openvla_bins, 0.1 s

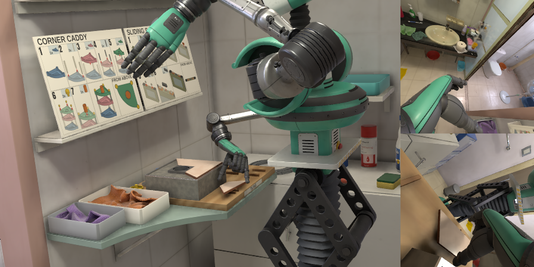R 117 157 1853, -15 97 -19, 88 4 -48, 63, tips 15 -6 125, 15 100 126, 6 43 74, -10 40 66, -21 39 60. L -144 -184 1229, -61 49 63, 31 -58 75, 96, tips 15 12 123, 21 -106 124, 4 -106 125, -13 -107 122, -28 -104 102. Base. Camera 1472, -7 -97 -22

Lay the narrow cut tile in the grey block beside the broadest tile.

129 132 129 128 128 128 167 128 128 128 128 128 128 128 128 128 128 128 128 128 128 128 128 128 128 128 128 128 255 128 128 128 128 128 128 128 128 128 128 128 128 128 128 128 128 128 128
